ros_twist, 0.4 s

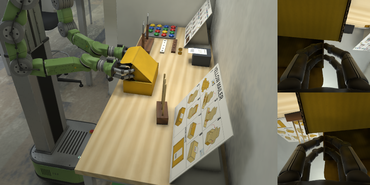R 516 -109 971, 100 -8 -5, 9 99 9, 0, tips 18 -5 146, 18 7 146, -18 6 146, -18 -6 146. L 517 89 970, 100 7 -6, -8 99 -9, 0, tips 19 5 146, 18 -7 146, -18 -7 145, -18 5 146. Base. Camera 738 -1127 1583, -15 80 -58, 98 19 2

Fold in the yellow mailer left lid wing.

right_twist: {linear: {x: 0.000, y: 0.000, z: 0.000}, angular: {x: 0.00, y: 0.00, z: 0.00}}
right_gripper: {position: 0.000}
right_thumb: {thumb_x: 0.004, thumb_y: 0.002, thumb_z: -0.002}
right_index: {index_x: 0.000, index_y: 0.000, index_z: 0.000}
right_middle: {middle_x: 0.000, middle_y: 0.000, middle_z: 0.000}
right_ring: {ring_x: -0.003, ring_y: 0.001, ring_z: 0.001}
left_twist: {linear: {x: -0.001, y: 0.014, z: 0.001}, angular: {x: 0.00, y: 0.00, z: 0.00}}
left_gripper: {position: 0.000}
left_thumb: {thumb_x: 0.000, thumb_y: 0.072, thumb_z: 0.045}
left_index: {index_x: 0.000, index_y: -0.100, index_z: 0.070}
left_middle: {middle_x: 0.000, middle_y: -0.095, middle_z: 0.068}
left_ring: {ring_x: 0.000, ring_y: 0.095, ring_z: 0.068}
cmd_vel: {linear: {x: 0.000, y: 0.000}, angular: {z: 0.000}}
